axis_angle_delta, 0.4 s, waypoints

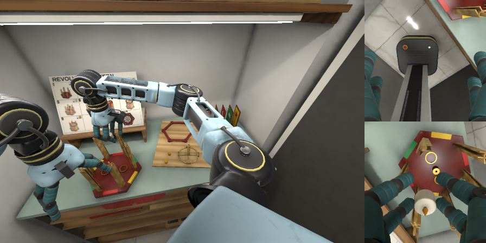R 531 -259 1045, 0 1 -100, -33 94 1, 26, tips 19 -21 131, 19 21 131, -19 21 131, -19 -21 131. L 404 -80 1084, 0 0 -100, 0 -100 0, 112, tips 19 66 131, 19 -66 131, -19 -66 131, -19 66 131. Base. Head -60 39. Camera 98 -76 1428, 39 -67 -63, -86 -50 0

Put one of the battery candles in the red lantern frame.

right position: 5.1 6.3 1.4; rotation: 0.00 -0.05 1.00 22.1; thumb: 0.0 0.0 0.0; index: 0.0 0.0 0.0; middle: 0.0 -0.2 0.0; ring: 0.0 0.3 -0.1
left position: 0.0 0.0 0.0; rotation: -0.90 -0.41 0.15 0.1
base: 0.0 0.0 0.0
head: 0.1 0.1
